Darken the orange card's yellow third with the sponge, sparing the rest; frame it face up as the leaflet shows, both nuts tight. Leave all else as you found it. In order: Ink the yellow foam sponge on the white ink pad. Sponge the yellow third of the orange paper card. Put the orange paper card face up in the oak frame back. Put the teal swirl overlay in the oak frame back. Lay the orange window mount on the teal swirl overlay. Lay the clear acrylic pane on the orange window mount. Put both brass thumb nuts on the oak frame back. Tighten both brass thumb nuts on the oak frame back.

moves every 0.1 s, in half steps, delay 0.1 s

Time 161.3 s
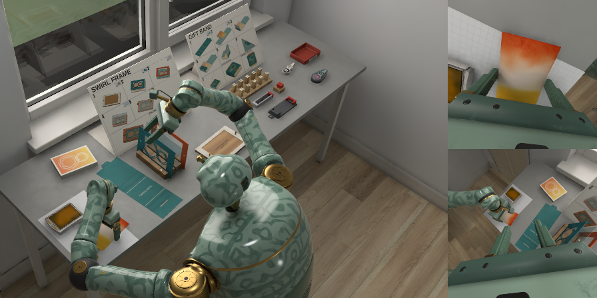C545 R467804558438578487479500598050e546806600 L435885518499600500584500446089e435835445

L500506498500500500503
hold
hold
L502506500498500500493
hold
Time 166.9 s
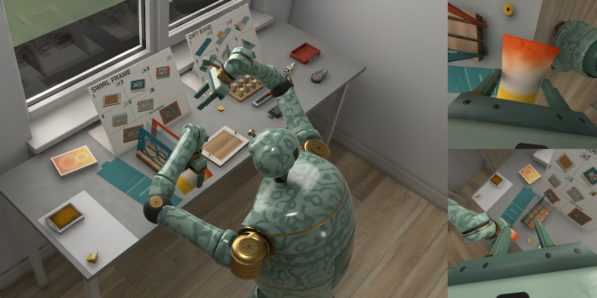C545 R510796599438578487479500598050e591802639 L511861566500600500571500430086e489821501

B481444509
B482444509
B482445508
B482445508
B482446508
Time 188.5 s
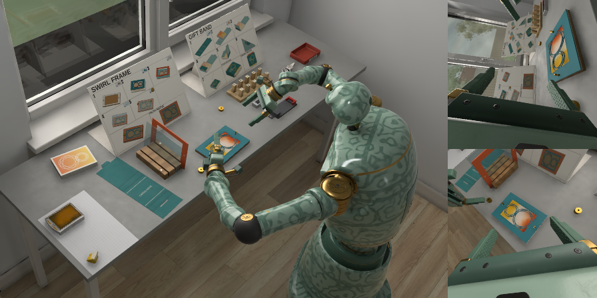C545 R557847642433573488482500598110e641833698 L528854603496506600495600494110e552823484

hold
hold
R500498498500502498500 L494492500504498496500
R498498498500504496500 L486484499507496492460
R492498499500506494500 L474472496509492487460
R490496499501508490500 L462460495513490483460
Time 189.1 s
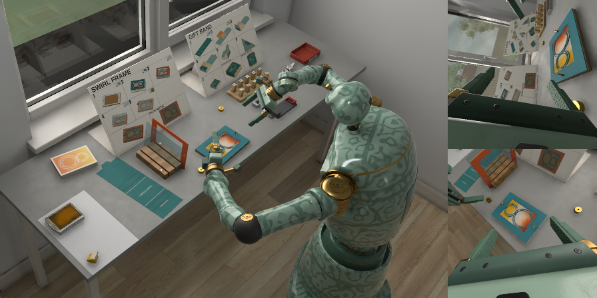C545 R557847642434575489484500599110e639832697 L526851603495503600499600497089e552823484

R488494497501510486500 L452450496518486477460
R488494497503512484500 L446446496520484475460
R488496497503512486500 L442444494520484473487
R490496497501510488500 L442444494520484473500
R494496500501508492500 L442446494520482473500
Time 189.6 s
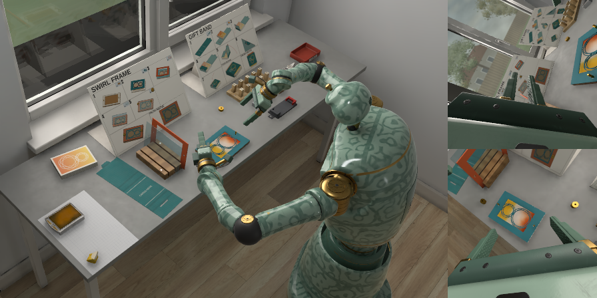C545 R553846641444583496494500600110e630825693 L511838602480489597520597515022e552825484

R496496500500504496500 L444452494518480473500
R498498500500502498500 L444460492516480473500
L447468490514480473500
L449476486512478473500
L451482486512478473500
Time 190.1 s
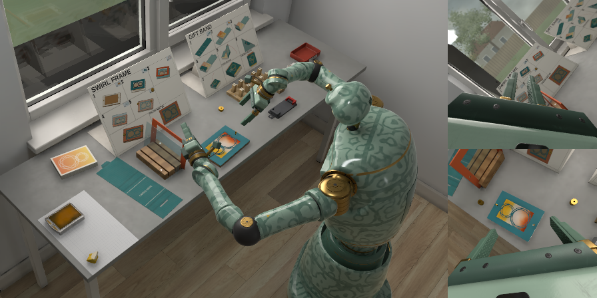C545 R552846642446584498497500600110e628824692 L496827600459482590539585534022e552829486

L449484486510478473500
R502498500 L449484486510476473500
L453486486510476473500
L457490487508478473500
L465496487504478472500
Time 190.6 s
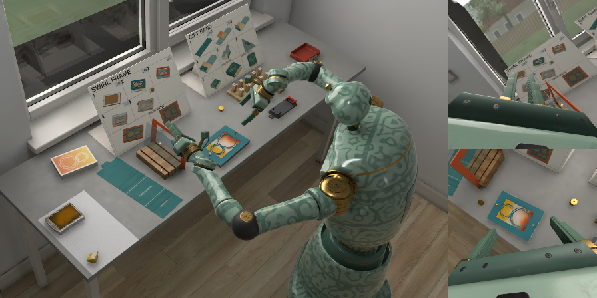C545 R553846642446584498497500600110e628824692 L482823596438487577551569552022e550821489

L477504490502480470500
L488512493498480470500
L494520494496480468500
L496522494496482468500
L500522494496482468500
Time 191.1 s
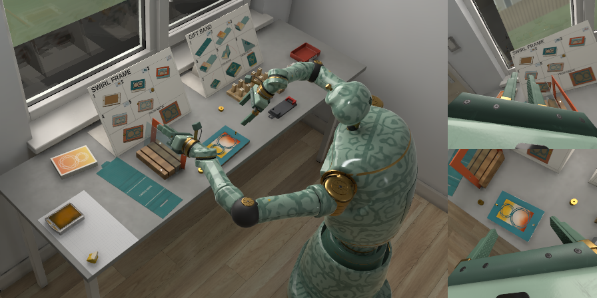C545 R553846642446584498497500600110e628824692 L477826593424507564557553562022e549809493

L502524494496482468500
L504524496496482468500
L514524497495484465500
L528524500493488465500
L542524505493490465500
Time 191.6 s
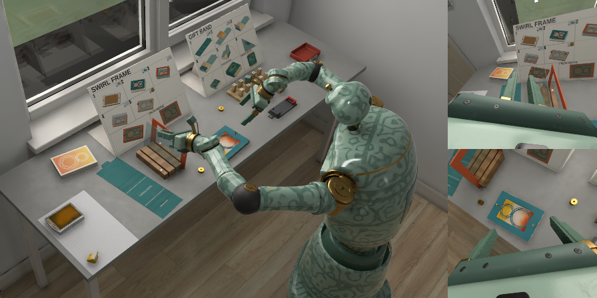C545 R552846642446584498497500600110e628824692 L479833592421533551561538570022e549799498

L552526508491492463500
L560528509491494463500e508456521
L562528509491496463500
L564528509489496463500
L562528509489494465500
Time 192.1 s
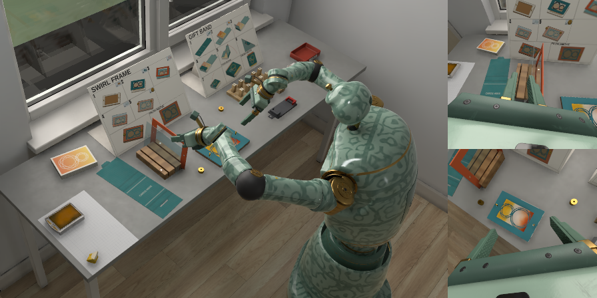C545 R553846642446584498497500600110e628824692 L493841594434561543566522571022e551790503

L558524508490494467500
L550518508492496471500
L536512505496498480500
L524508502497498488500
L512504501499500492500
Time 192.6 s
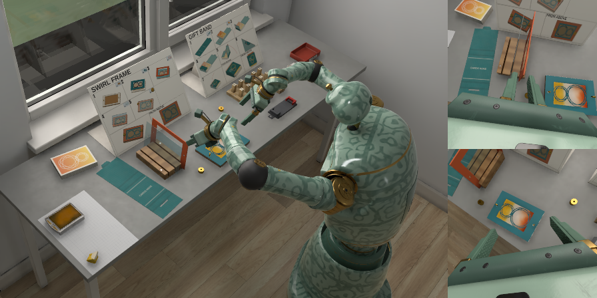C545 R553846642446584498497500600110e628824692 L506846596449579535567511573022e552786508

hold
L500500500500500500500
hold
hold
L502498498
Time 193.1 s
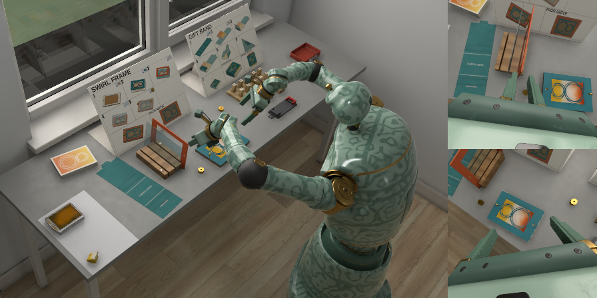C545 R553846642446584498497500600110e628824692 L506847596451580535568509573022e552787508

hold
hold
L494512500
L488528501
L479540508500498500500
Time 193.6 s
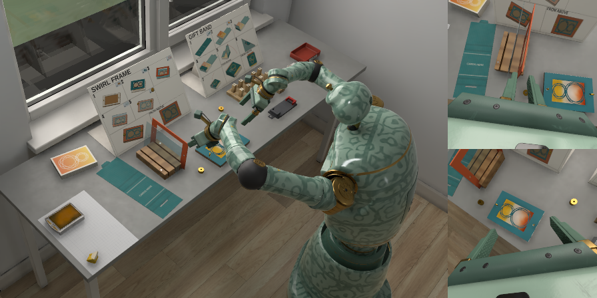C545 R553846642446584498497500600110e628824692 L505850596451580535568509573022e551788508

L475544514
L477540516
L481532515e492518525
L487522509e497508516
L494512506
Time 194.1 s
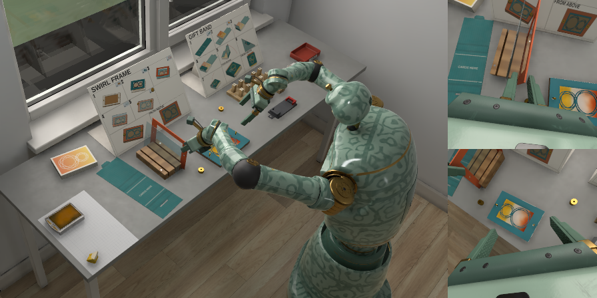C545 R552846642446584498497500600110e628824692 L499860600451580535567509574022e548794514

hold
L500500500
L500498500500500500478
hold
hold
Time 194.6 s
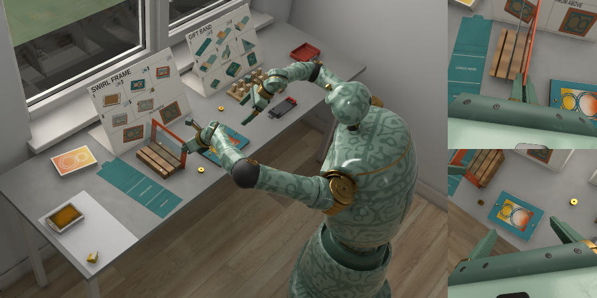C545 R553846642446584498497500600110e628824692 L499861600451580535567509574002e548795515

L502498498
hold
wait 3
L502492500
L502482500
L504470502
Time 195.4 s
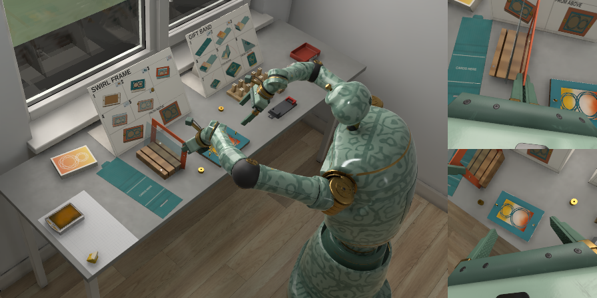C545 R552846642446584498497500600110e628824692 L499860600451580535567509573002e548794515

L504458502
L506442504
L506426504
L508408505
L510396507e522454500
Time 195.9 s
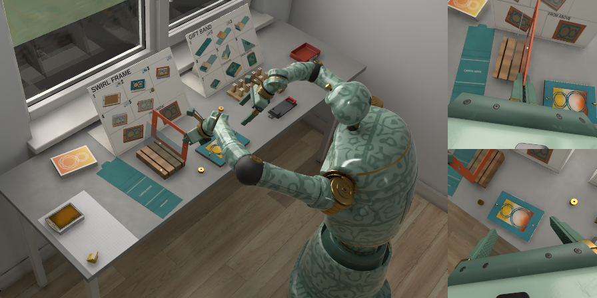C545 R553846642446584498497500600110e628824692 L500845601451580535567509574002e551787514

L510392507e524454504
L508392505e521460508
L496406494502502500500e516470501
L483422481
L469450464500502502500
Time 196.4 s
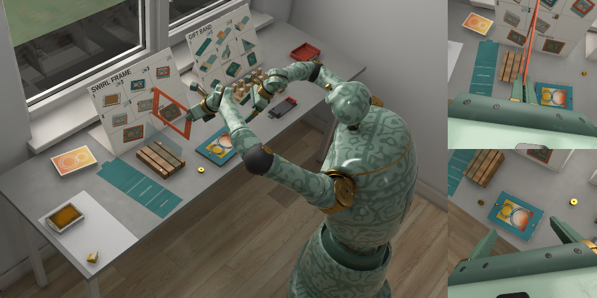C545 R553846642446584498497500600110e628824692 L500818601451580535568509573002e556777514

L461476455498504506500
L478494468497510514500
L503500488496516520500
L524504504496520526500
L533506513494522528500
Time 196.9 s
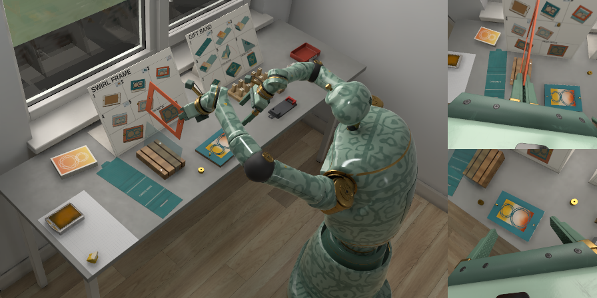C545 R553846642446584498497500600110e628824692 L496813594446575538573519566002e556780506

L537508517494524528500e505496480
L539508519494524528500
L539506517494524528500
L537508515494524528500
L533514515494524528500
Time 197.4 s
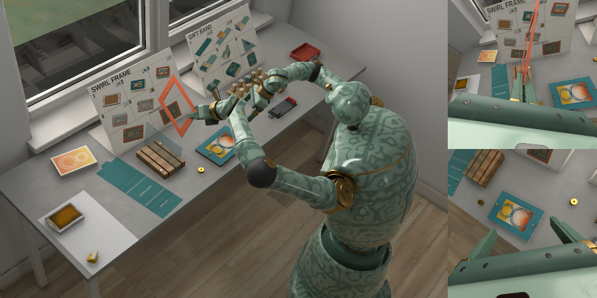C545 R553846642446584498497500600110e628824692 L505816599437562547577543547002e556780502

L529520514494524530500
L525526512494524530500
L523530510494524528500
L521534510494524528500
L519534509494524528500
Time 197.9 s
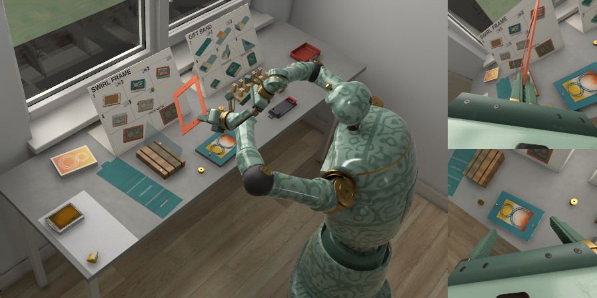C545 R553846642446584498497500600110e628824692 L513822603435548559571565526002e554787498

L519534507494524530500
L521536508496524530500
L521536510496524528500
L521534510494524528500
L521534508494524530500
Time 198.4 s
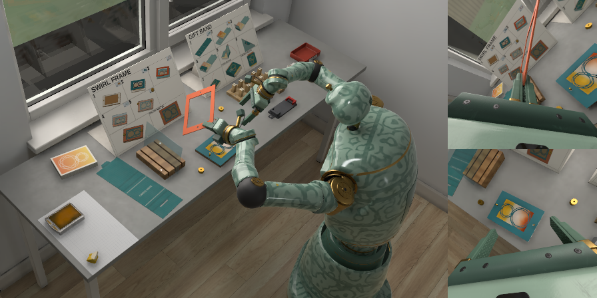C545 R553846642446584498497500600110e628824692 L518832606439535571555583507002e551797495

L521534508494524530500
L521536510494524528500
L523536510494524528500
L523536508494524530500
L523536508494526530500
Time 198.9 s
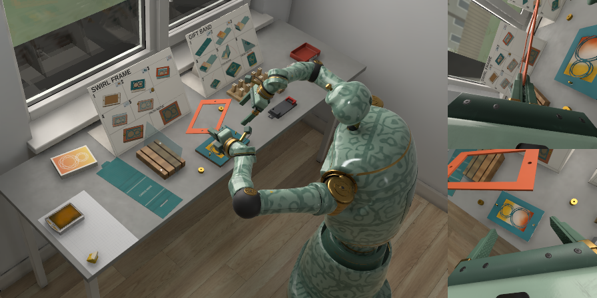C545 R553846642446584498497500600110e628824692 L524842608448524582531595491002e549807493

L523536508494526528500
L523538508494524528500
L523538508494524528500
L523536508494524528500
L522536506496522526500
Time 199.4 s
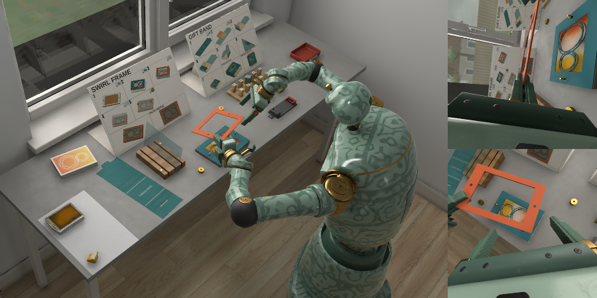C545 R553846642446584498497500600110e628824692 L530853611464518591501598481002e548817493

L520538505496520524500
L514540503497514516500
L510536501497506508500
L504528500500502504500
L502518500
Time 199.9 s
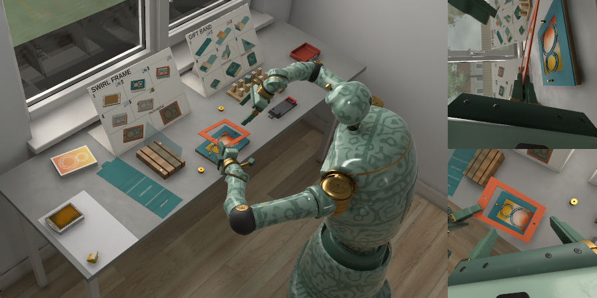C545 R553846642446584498497500600110e628824692 L534863612473516595484597479002e549825493

L502508498
hold
hold
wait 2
L498502504500502500500
L495504508500504500500
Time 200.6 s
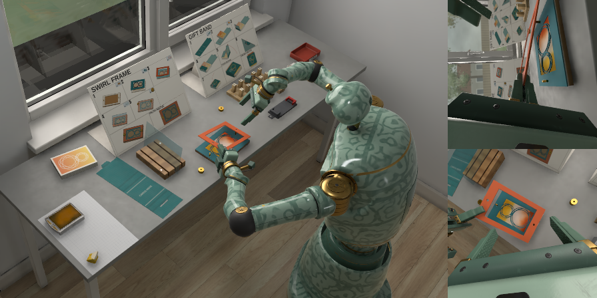C545 R553846642446584498497500600110e628824692 L534865612473515595483597480002e549827493

L498508506500504500500
L500508502
hold
hold
hold
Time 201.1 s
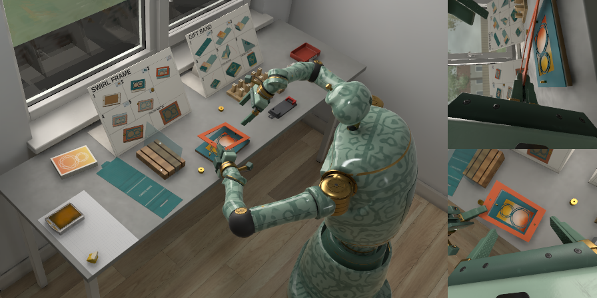C545 R553846642446584498497500600110e628824692 L533866613475516596483596480002e549828493

L502500498
L502502498
L502504500
L500506500
L500506498
L500506498
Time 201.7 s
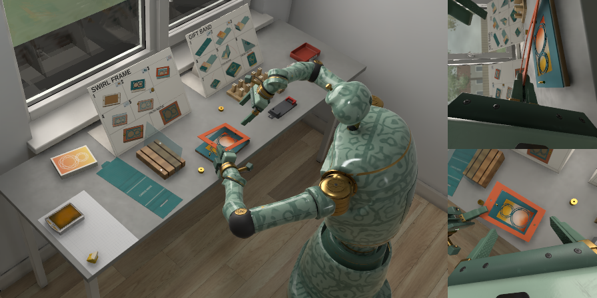C545 R553846642446584498497500600110e628824692 L533868613476515596483597480002e549830493

L500508498
L500510500500500500522
L500504500502500498500
L502494500506500496534
L502490500508500495500
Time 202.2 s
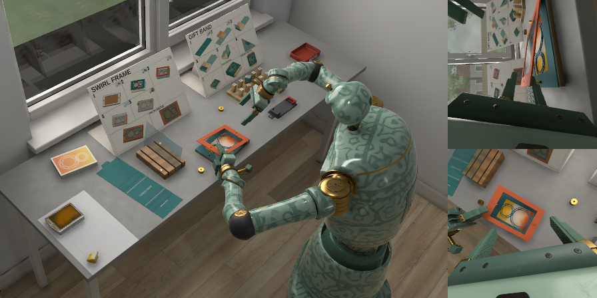C545 R553846642446584498497500600110e628824692 L533869613476514596484597482045e549832493

L502488500506500494522
L502488498506500494500
L502488498508500495521
L500490498508500495500
L500490498506500494522
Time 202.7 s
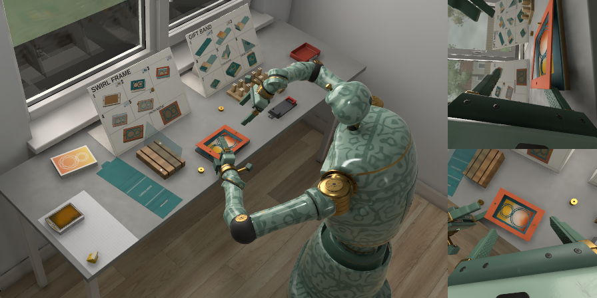C545 R553846642446584498497500600110e628824692 L533866613476508597490599489088e551836491

L500488498506500494500
L498494496506500494500
L497494492504500496500
L495496488
L493496485
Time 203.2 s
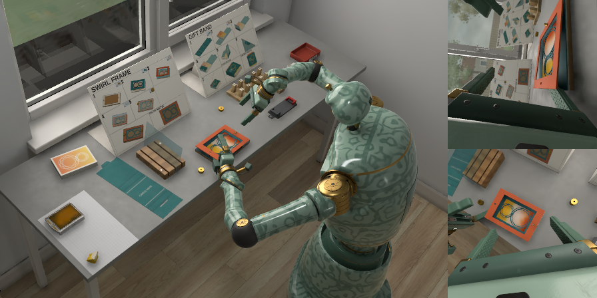C545 R553846642446584498497500600110e628824692 L532864611477505597494600493110e552837489

L491496485e503496488
L495496492e500494494
Le500498498
hold
hold
hold
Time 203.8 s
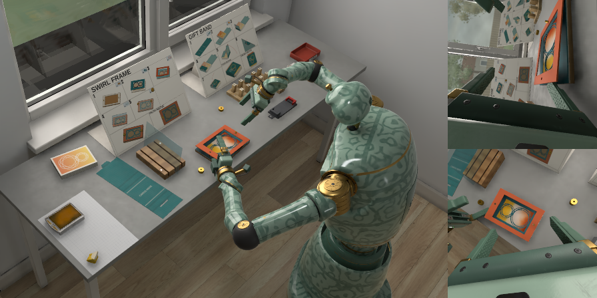C545 R553846642446584498497500600110e628824692 L531864609476505597493600493110e553837488

L500500500
L500502500
L500504500
L500504500
L500504500
L498504494
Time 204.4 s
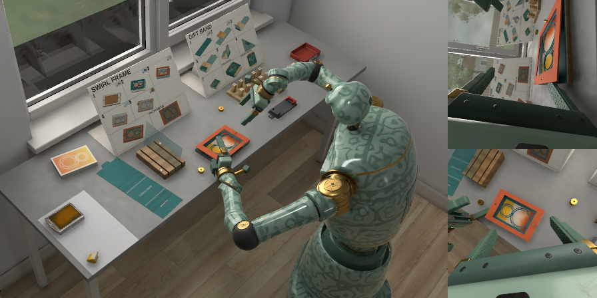C545 R553846642446584498497500600110e628824692 L531865610477505597493600493110e553838488

L495502488
L488500479
L484498475
L488490479
L493478485
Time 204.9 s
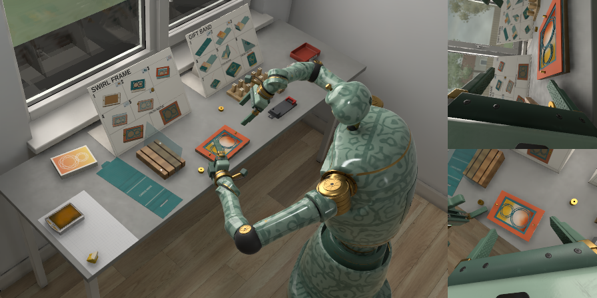C545 R553846642446584498497500600110e628824692 L528865605476505597494600493110e555838484

L498454494
L500436498
L502446500
L502468500
L500486500
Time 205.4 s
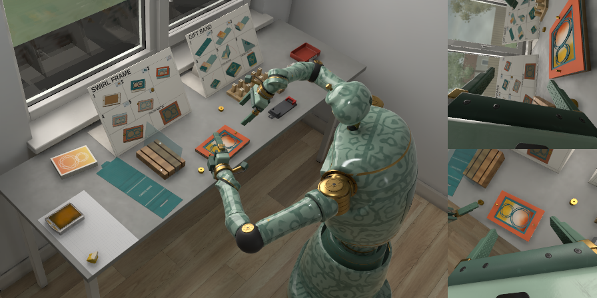C545 R553846642446584498497500600110e628824692 L527854604477505597493600493110e554831481

hold
hold
L498494500502498496500
L492490499505496492460
L484482499505494484460
L474474498506490478460
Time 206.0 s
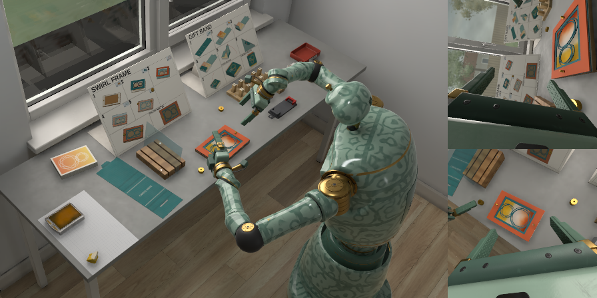C545 R553846642446584498497500600110e628824692 L526852604475504597498600495089e554830481

L468466500508486473460
L466464499510484469460
L464464497510484469487
L464466497508484469500
L466468497509484467500
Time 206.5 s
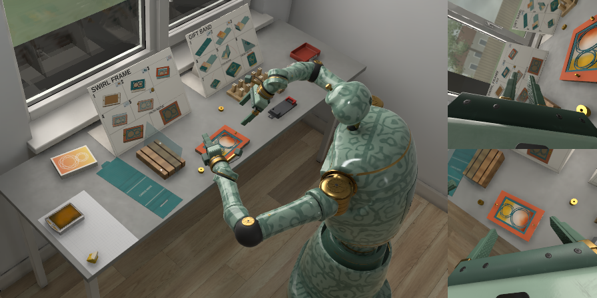C545 R553846642446584498497500600110e628824692 L516843603464505593525597505022e552822483

L468474496508484469500
L468480494506482468500
L468484494506480468500
L468486494506480470500
L471488492504480470500
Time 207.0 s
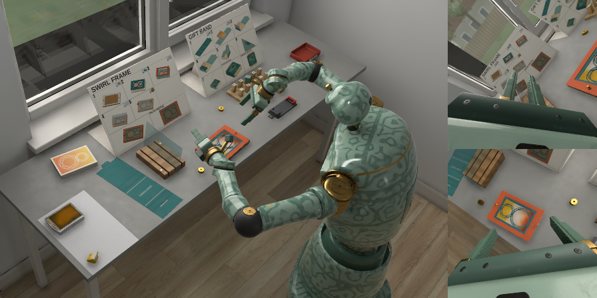C545 R553846642446584498497500600110e628824692 L507838602451512586551584517022e551814486

L473490490504480468500
L475494492504480468500
L479498490502480470500
L483502489500478470500
L487506489500478470500
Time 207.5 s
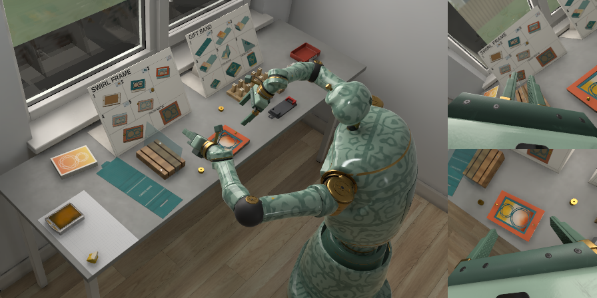C545 R552846642446584498497500600110e628824692 L500837599441525577568566532022e551804489

L491510487500478470500
L493514487500478470500
L493514487500478470500
L495514486498478472500e504462520
L501516484498476472500
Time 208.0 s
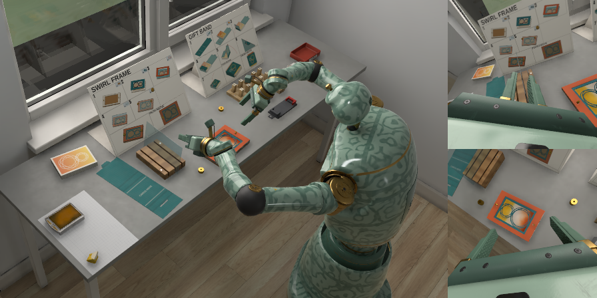C545 R553846642446584498497500600110e628824692 L497841596436542564576545547022e552796494

L509516485498476472500
L511522483496476470500e503482514
L515520483496476470500e499496508
L517520483496476472500e499494514
L517520483496478474500e503484512
